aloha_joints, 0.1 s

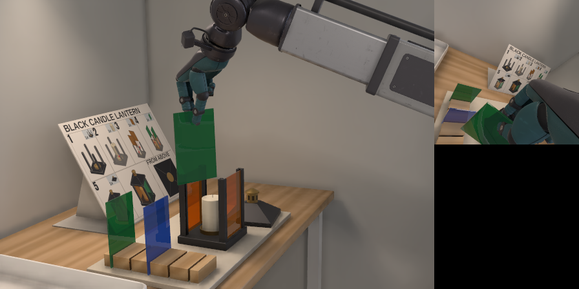R joints -21 112 134 -22 -82 37, 693 181 1097, 0 0 -100, 95 -32 0, 0, tips 15 42 121, 23 53 121, 6 53 122, -8 29 64, -17 31 56. Torso joints 571. Camera 39 1018 1256, 57 -80 -20, -81 -58 -2
[-0.359, 1.950, 0.134, -0.391, -1.437, 0.639, 0.00, 0.015, 0.042, 0.121, 0.023, 0.053, 0.121, 0.006, 0.053, 0.122, -0.008, 0.029, 0.064, -0.017, 0.031, 0.056, 0.571]

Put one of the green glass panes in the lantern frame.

[-0.357, 1.946, 0.161, -0.517, -1.550, 0.864, 0.00, 0.022, 0.079, 0.095, 0.019, 0.034, 0.112, 0.005, 0.033, 0.109, -0.008, 0.028, 0.064, -0.017, 0.031, 0.057, 0.571]
